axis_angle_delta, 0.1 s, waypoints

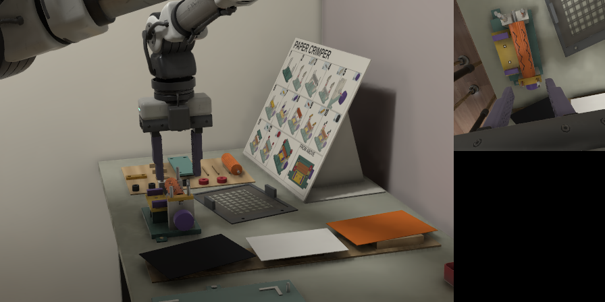R 478 222 832, 0 1 -100, 99 11 1, 50. Base. Camera 429 -958 1191, 10 96 -27, 99 -12 -3

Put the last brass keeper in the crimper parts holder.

position: 0.1 -0.3 -1.6; rotation: 0.04 0.97 0.22 0.8
base: -0.1 0.0 0.0
